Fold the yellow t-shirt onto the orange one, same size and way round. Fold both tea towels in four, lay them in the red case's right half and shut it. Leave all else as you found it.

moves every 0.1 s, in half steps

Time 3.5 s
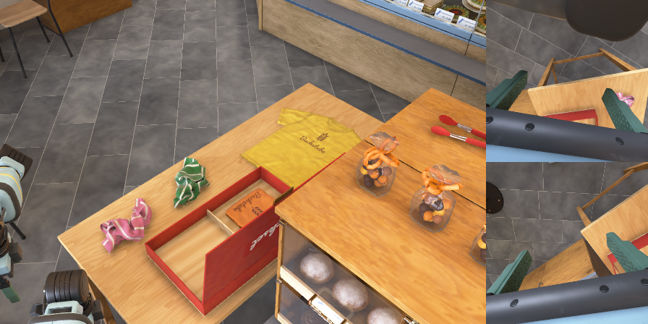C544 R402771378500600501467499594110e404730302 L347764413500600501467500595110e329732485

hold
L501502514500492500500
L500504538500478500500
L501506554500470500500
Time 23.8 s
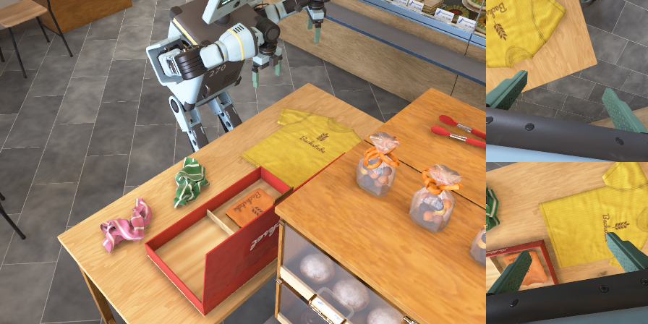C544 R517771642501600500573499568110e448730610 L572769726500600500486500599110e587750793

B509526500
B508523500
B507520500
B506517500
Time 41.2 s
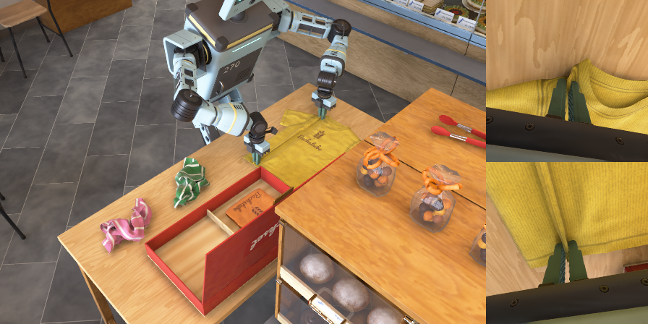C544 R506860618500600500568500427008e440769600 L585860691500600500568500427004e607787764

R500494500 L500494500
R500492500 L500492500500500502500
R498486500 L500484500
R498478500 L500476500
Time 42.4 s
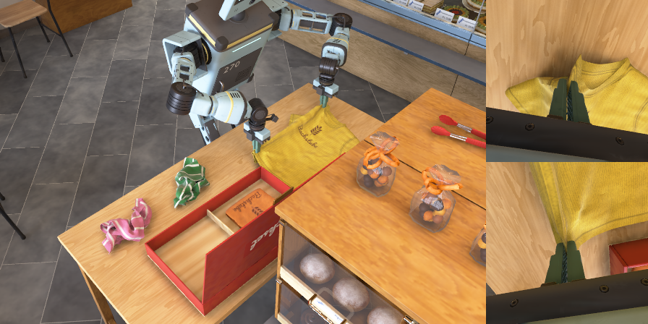C544 R505841617500600500568500427004e435760601 L585841691500600500568500427004e608779766

R500444500 L502444500
R500446500 L500446500
R502444500 L500444500
R500444500 L500444500e502470498
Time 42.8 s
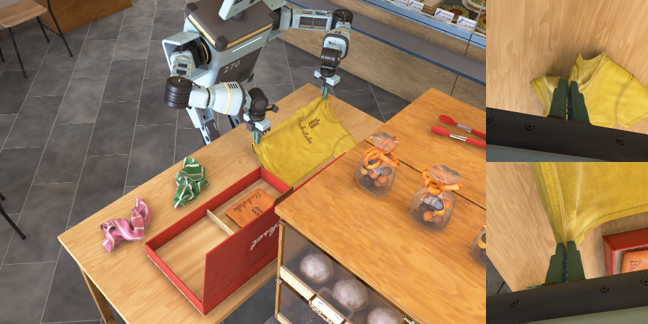C544 R505831618499600499568500427004e433754601 L585831691499600500568501427004e609774766

R500444500 L500444498e502468498
R500444500 L500444500
R502444500502500500500 L502444500
R502444500e494470508 L502444500
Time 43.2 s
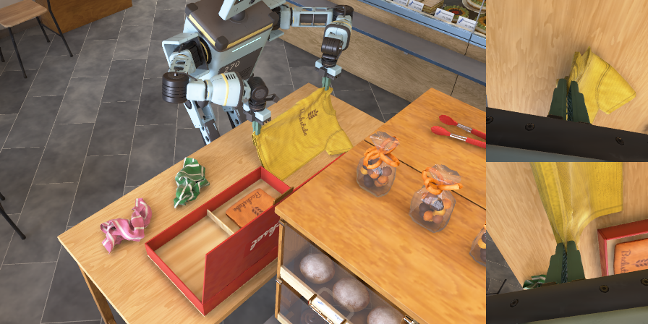C544 R505817618499600500568500427004e431749602 L585816691499600500568501427004e609768765

R500444500e496472508 L500446498
R500442500e498474508 L500444500
R500444500 L500444500
R500444500 L500444498
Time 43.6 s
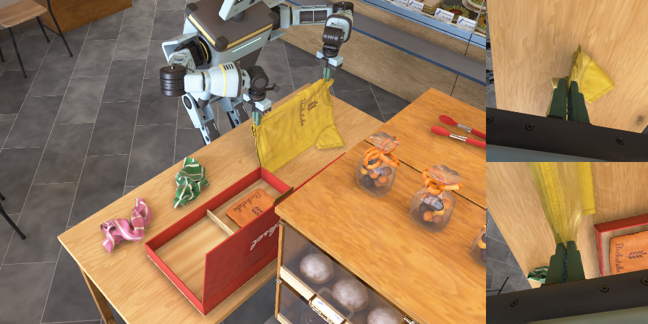C544 R505804618499600500568501427004e430744604 L585804691499600500568501427004e609763764

R502444500 L500444498
R502444500 L500444500
R500444500 L502446500e496468498
R500444500 L502446500e494458500
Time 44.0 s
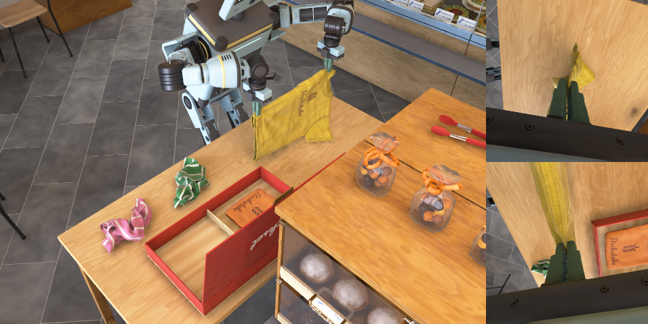C544 R506792618499600500568501427004e430739606 L585792691499600500568501427004e608757763

R500442500 L500444500e492454498
R500444500 L500444500e492460496
R502446498e504484506 L500444500e490460497
R502444498e503476510 L500444498e486456501
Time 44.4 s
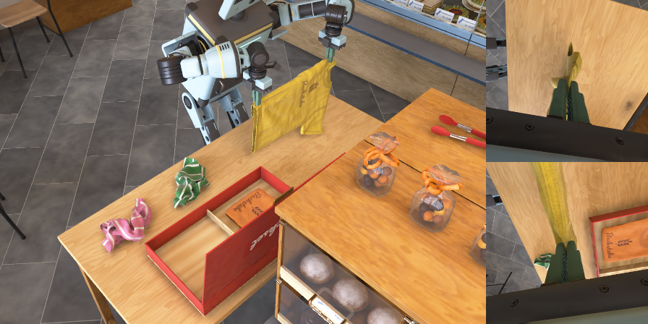C544 R506780618500600500568500427004e430735607 L585780691499600500568501427004e606748763

R500446500e503474512 L502446500e484452501
R500442502e503474512 L500444500e484450503
R500458500e504484508 L500458500e486462501
R500470500 L500470498e490474501
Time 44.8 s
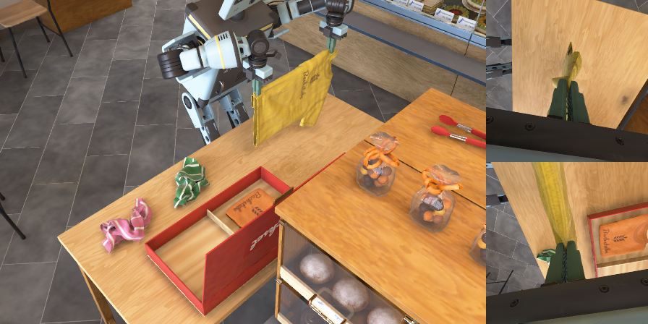C544 R506768618499600500568501427004e431730610 L585769691499600500568501427004e603738763

R500480498 L502478500e492480502
R500478500 L500478500e492480504
L500488500
R500496500 L500496500
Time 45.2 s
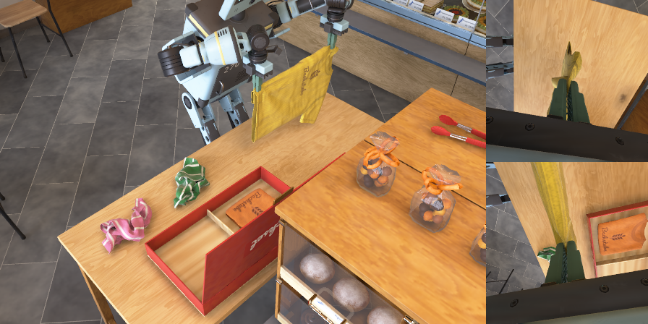C544 R506765618499600500568501427004e432728611 L585765691499600501568501427004e601735763

hold
hold
hold
hold
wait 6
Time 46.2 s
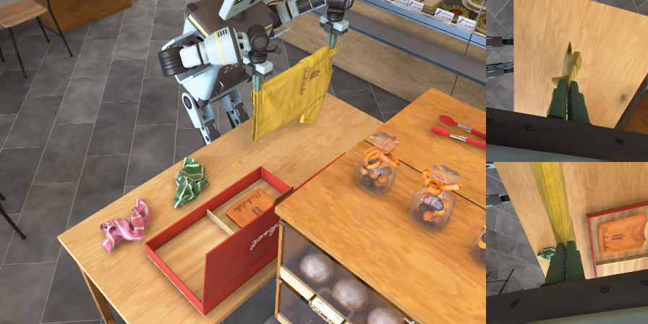C544 R506765618499600500568501427004e432728611 L585764691499600501568501427004e601735763

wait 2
R500506500 L500504498
R502510498 L502510498
R502512498500500498500 L502514498498500498500
R502514498 L502514498
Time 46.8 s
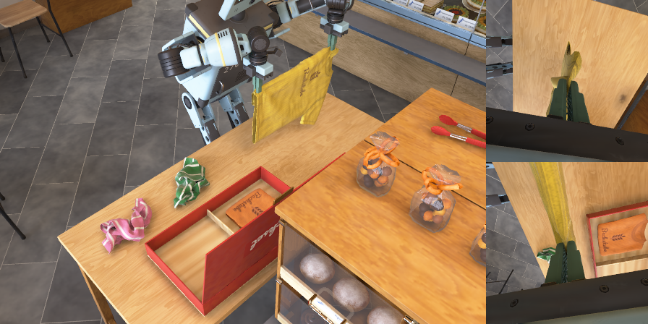C544 R506766617500600500568500427004e431729610 L585766691500600500568500427004e602736763

R502514498 L502514496
R504514494 L504514494
R506514492 L506514492
R509514490 L507514490
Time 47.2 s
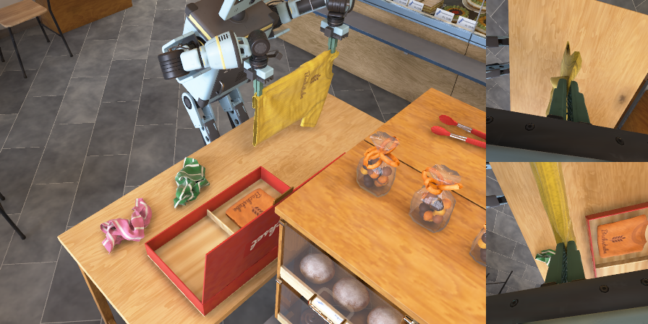C544 R507769616500600500568500427004e432730609 L586769690500600500568499427004e602737763

R509514488 L509514490
R511516489 L511516489
R513516487 L513516487
R513518485498500500500 L515518485
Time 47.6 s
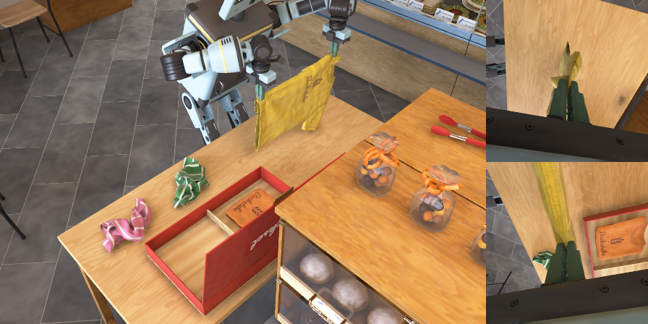C544 R509773614500600500568500427004e434732609 L588773687500600500568500427004e603739761

R515520483 L515520483
R515524483 L515524483
R517526481 L517526481
R519528481 L519528481e501506488
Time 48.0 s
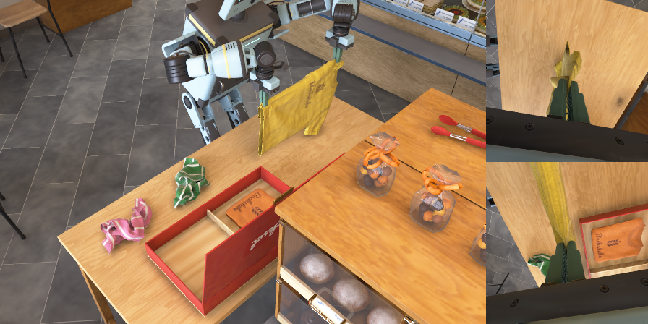C544 R512777611500600500568500427004e436734608 L591777684500600500568500427004e604741758

R519528479 L519528479
R517528479 L519526479
R517528479 L519528479
R519526479 L519526479
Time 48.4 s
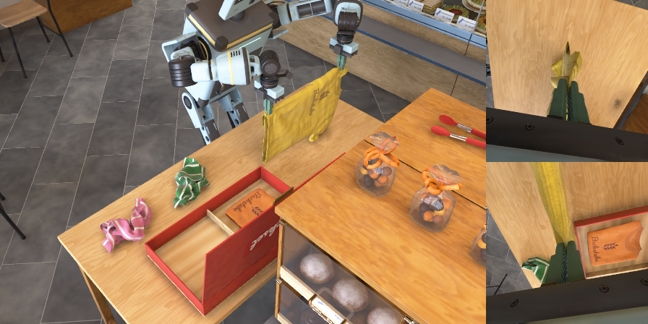C544 R517784606500600500568500427004e440737607 L596784679500600500568500427004e604743755

R519526479 L517526481
R517528481e516508499 L519528481
R517528481e516504501 L519528481
R519526479e518510499 L517528481
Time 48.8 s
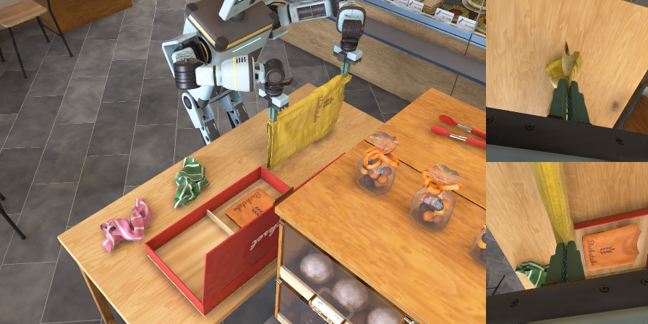C544 R521790601500600500568500427004e444739606 L600790674500600500568500427004e604747752

R519526479 L519526479
R517528479 L519528479
R517528479 L519528479
R519528479 L519528479
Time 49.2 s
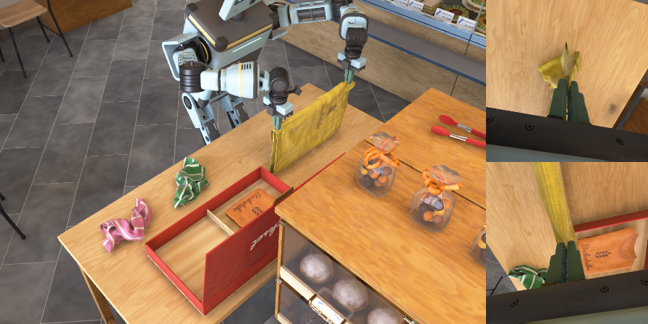C544 R524795597500600500568500427004e448742606 L604795671500600500568500427004e604750748

R519528479 L517526479e495504482
R519528479 L517528481e495504480
R517526479 L519526481e497512482
R517530481 L519532481e497518480
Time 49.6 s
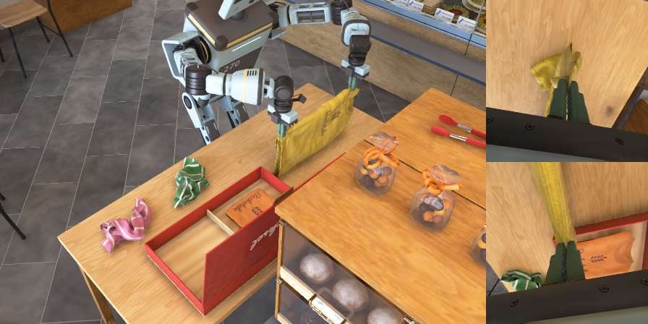C544 R529802592500600500568500427004e453746606 L608802666500600500568500427004e603752743

R519526481 L519526479
R519522479 L519522479
R517532481 L519532481
R517528479 L519528479
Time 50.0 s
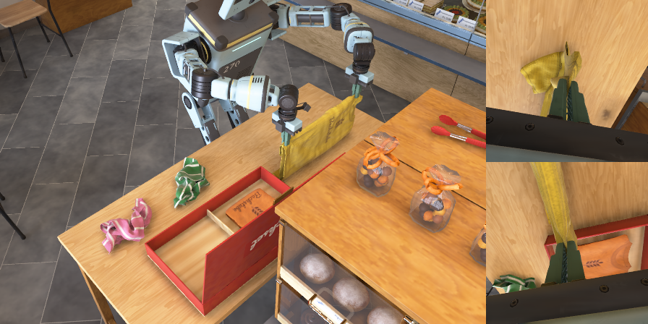C544 R533808588500600500568500427004e458749606 L613808661500600500568500427004e602755739

R519526479 L517528479
R519526479 L519528481
R519528481 L519528481
R517526481 L517526481
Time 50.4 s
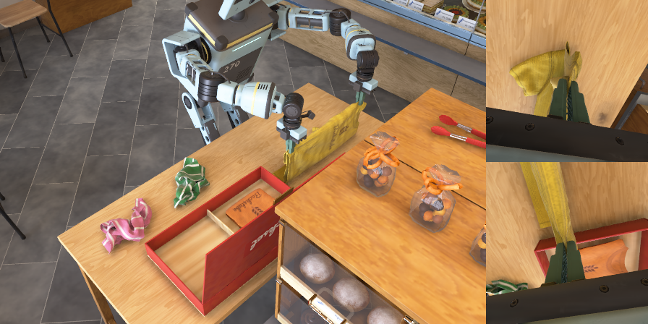C544 R537814584500600500568500427004e464754608 L617814657500600500568500427004e600759733

R511516489 L511516487
hold
hold
hold
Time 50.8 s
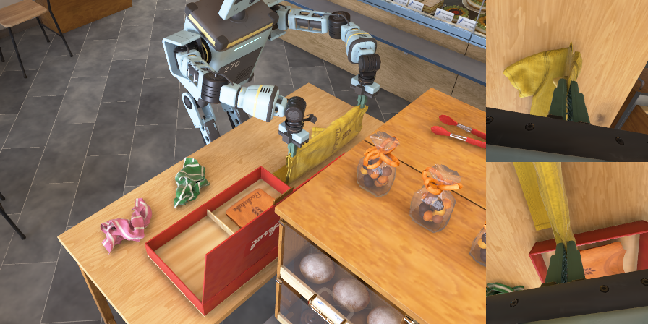C544 R539816582500600500568500427004e466755608 L618816655500600500568499427004e599760731

hold
R500500498
hold
hold
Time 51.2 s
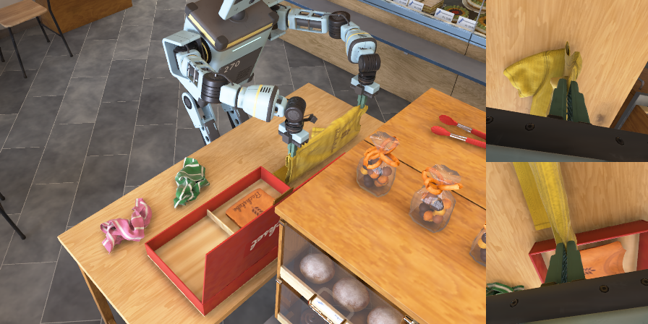C544 R539816582500600500568500427004e466755608 L618816655500600500568499427004e599760731

hold
hold
hold
hold
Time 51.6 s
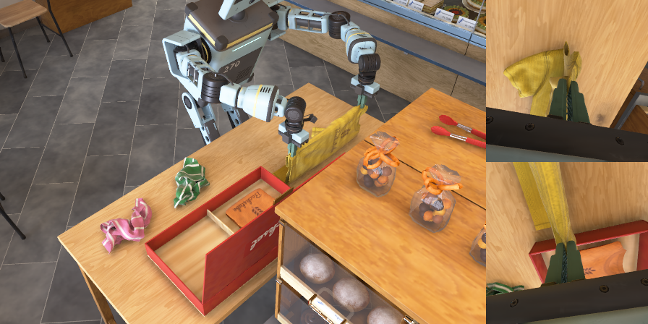C544 R539816582500600500568500427004e466755608 L618816655500600500568499427004e599760731

hold
hold
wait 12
R492508508496500498500 L496506506498500498500
R485516517494500496500 L489512511494500496500
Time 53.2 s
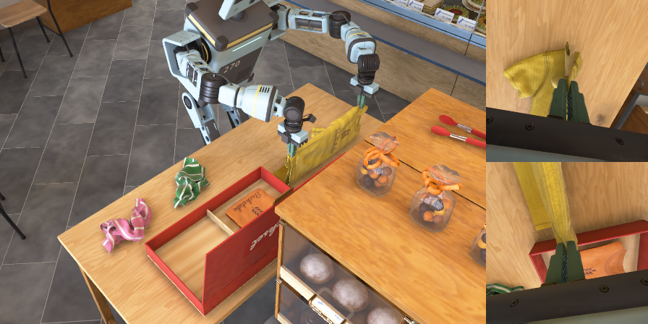C544 R538817583501600498568498427004e465755608 L617817656502600499568498427004e600760732

R481516519494500494500 L487516515492500494500
R481514519494500494500 L487516515494500494500
R483516519494500494500 L487516515494500496500
R483518519494500494500 L485516515494500496500e512498531
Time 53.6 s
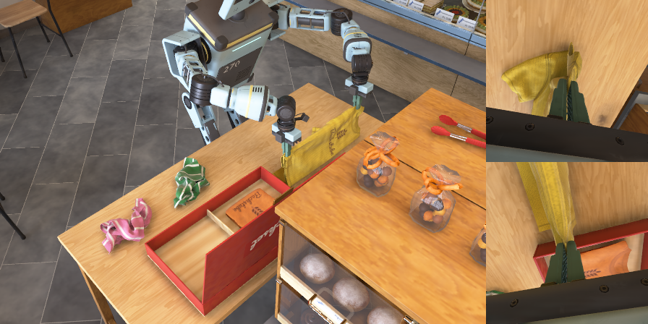C544 R534821587506600494568491427004e456755605 L614820659506600494568491427004e603761739

R483518519492500494500e466496492 L485518515492500494500e512498533
R481518519492500494500e468494494 L485518515492500494500e510500529
R483516519492500494500 L485516515492500494500
R481524521492500494500 L483520517492500494500
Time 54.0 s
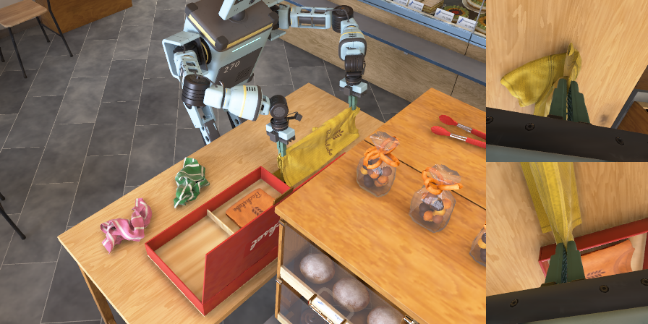C544 R530825592511599488567484428004e449754603 L611824662511599488567484428004e605761746

R481524521492500494500 L483524519492500494500
R481522521492500492500 L483522517492500494500
R481524521492500492500 L483522517492500494500
R481524521492500494500 L483522519492500494500
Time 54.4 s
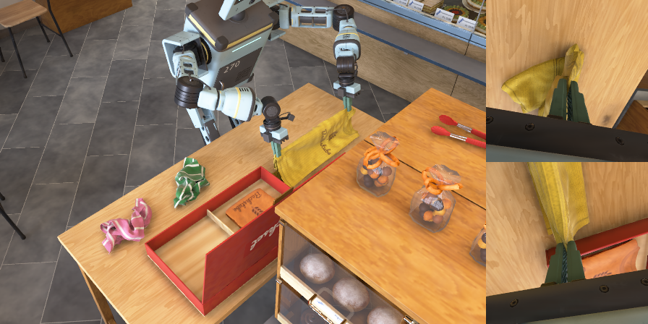C544 R526830596517597482566475429004e443755602 L608829666516597482566476429004e607763752

R483522519492500494500 L483522519490500491500
R481524519492500492500 L485522519490500491500
R481524521492500492500 L483522517492500494500
R481522519492500494500 L483524517492500494500
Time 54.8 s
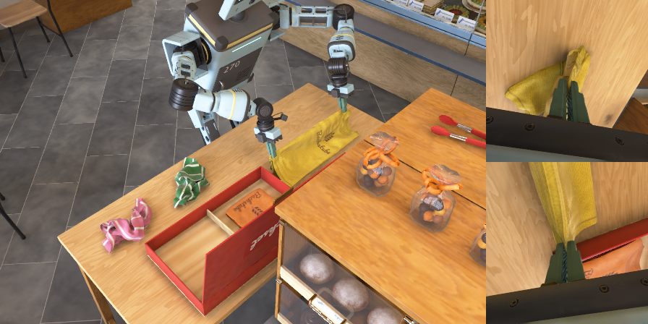C544 R522835600522595477564468430004e438757601 L604834670522595476564468431004e608765757

R483524519492498494500 L485524517492500494500
R483526519492500494500 L485524517492500494500
R485524517492500494500e492508500 L485524517492500494500e501506512
R485524517492500494500 L485526517494500494500
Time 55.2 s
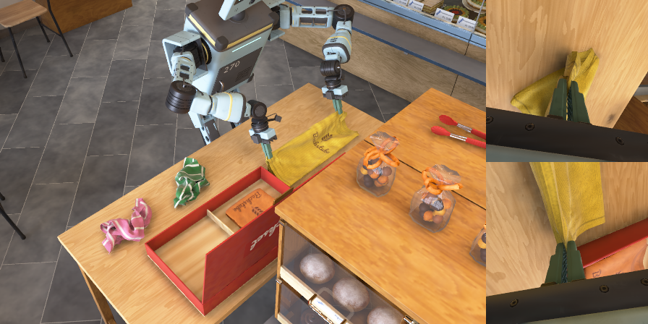C544 R518840604527592471562461433004e435760601 L601840674527592471563461433004e609767761

R485524515492500494500 L485524517494500494500
R483526515492500494500 L485526517492500494500
R483526517494500494500 L485524515492500494500
R485526517494500496500 L485524515492500494500
